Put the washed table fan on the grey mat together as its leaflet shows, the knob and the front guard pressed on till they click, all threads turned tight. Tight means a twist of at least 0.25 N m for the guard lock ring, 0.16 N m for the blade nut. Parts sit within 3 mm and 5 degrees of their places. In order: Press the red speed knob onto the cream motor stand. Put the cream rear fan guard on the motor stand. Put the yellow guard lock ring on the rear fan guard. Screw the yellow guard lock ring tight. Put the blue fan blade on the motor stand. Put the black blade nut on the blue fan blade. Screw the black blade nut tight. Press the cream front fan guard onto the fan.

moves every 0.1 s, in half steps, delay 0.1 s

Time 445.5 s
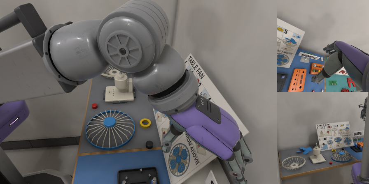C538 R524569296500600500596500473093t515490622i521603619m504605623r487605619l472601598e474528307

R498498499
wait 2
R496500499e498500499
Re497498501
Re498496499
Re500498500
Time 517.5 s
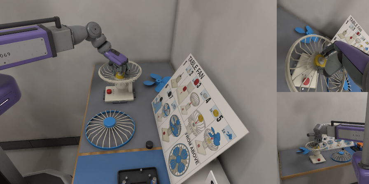C538 R477616438499600501593501464038t514520622i524574623m506573622r492529565l483531557e432564426

R500496500498610499500
R502496501498610499500
R502496501498606499500
R502496501497582501500
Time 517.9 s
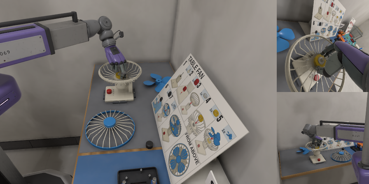C538 R476616438500600501548501412038t515520621i524574623m506573622r492529564l483531556e440565440

R501496498497556501500
R501496498499540502500
R501496498500536500500
R501496498500522500500
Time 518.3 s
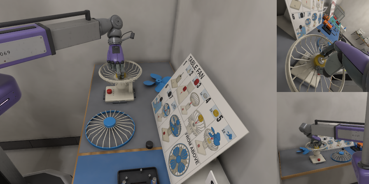C538 R477616439500600500506500400038t515520621i524574623m506573622r492529564l483531556e453565448

hold
hold
R501496498500502500500t503516496i499491499m500493498r500500499
R501496498500494500500t501505499i500497500m500498500l500500501
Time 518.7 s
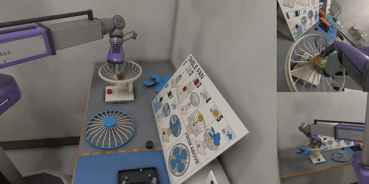C538 R477616439500600500502500400038t515520621i524574623m506573622r492529564l483531556e454565448

R501496498500456500500t500499500i500501500m500501500r499500500l499500500
R501496498500416500500r499500500l501500500
R499496497500396500500t500499500r500500499l501500500
R498498499500392500500i500501500m500500499r501500500
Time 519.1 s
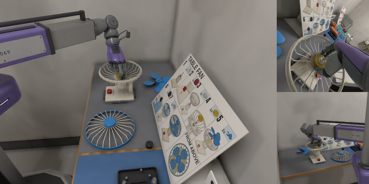C538 R477616438499600500542500409042t515518622i524576623m506575623r491529564l483531556e447565445

R498498499501392498500t500497500i500503500m500502500
R498498499501392498500t500496500i500503500m500504500
R497498497501392498500t500496500m500503500
R497498497503394499500t500498500i500501500r499500503l500500505
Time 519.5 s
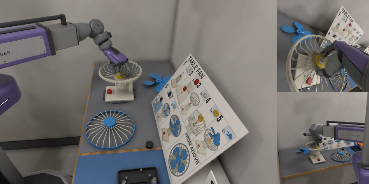C538 R477616439499600499595501468049t515515622i524579623m506578623r492529565l483531556e433564429

R499498497504394500500t500501500m500501500l500500506
R499498497504392500500t500501500r500500503l500500504
R500498496503392499500r500500503l500499506
R501496496503402499500r500501503l500500506
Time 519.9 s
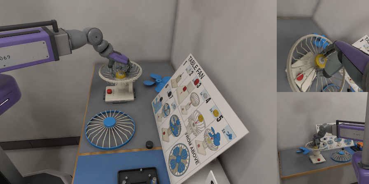C538 R476616438500600498584501554050t515515622i524579623m506580623r492529570l482530562e434564406

R503496499504436500500r500501503
Rr500501503
Rr499501503l500501502
Ri500501500r499501503l500501502
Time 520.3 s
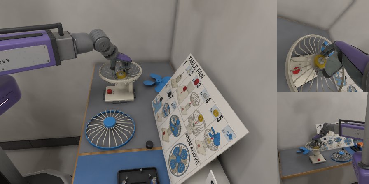C538 R477616439500600500566500575050t515515622i524579623m506580622r491530575l482531567e440564402

Rt500501500i500498500m501499500r500501504l500502504
Rt500504500i500495500m501496500
Rt500507500m500492500
Rt500509500i500495500m500496500
R499498497500504500500t500504500i500499500m500501500
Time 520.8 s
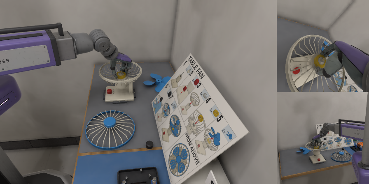C538 R477616439500600500566500575042t515519622i524576623m506575623r492531578l482533570e440564402

R499498497500524500500t500504499i499496500m500497499r500500498l501500500
R499498497500546500500t501512497i499492499m500492498r500499496l501499497
R499498497500556500500t502518495i498488498m499488497l501499496
R498498499500558500500m499489497r500499496l501499496
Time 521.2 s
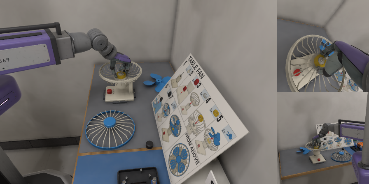C538 R477616438500600500578500562040t515520622i524576623m507575623r492531577l482532569e436564404

R499498497498558499500t502519495i498486498m500487497r500499496l502499496
R499498497498558499500r500499496l501500496
R499498497500558500500m500488497r500499496l501500496
R499498497500560500500t501520494r500499496l501500496
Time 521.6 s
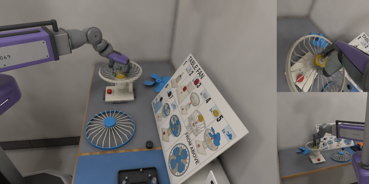C538 R477616439500600500598500519039t516521622i524574623m507574623r492529572l483531563e431564414

R499498497498560499500i498487498r500499496l501500496
R498498499498560499500r500499496l500500497
R498498499500558500500r500499496l500500498
R499498497500558500500
